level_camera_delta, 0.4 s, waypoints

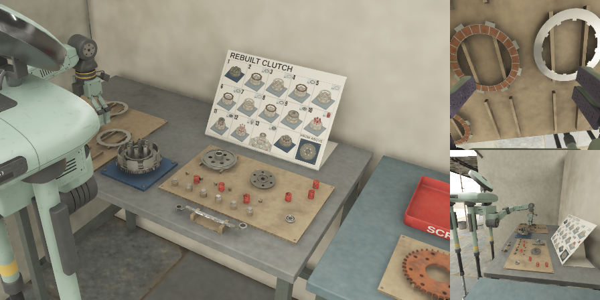R -422 786 1435, 0 100 -1, 77 -1 -64, 120. Base. Camera 856, 1 53 85, 100 -3 0

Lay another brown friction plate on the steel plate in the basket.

R456528544501488501500
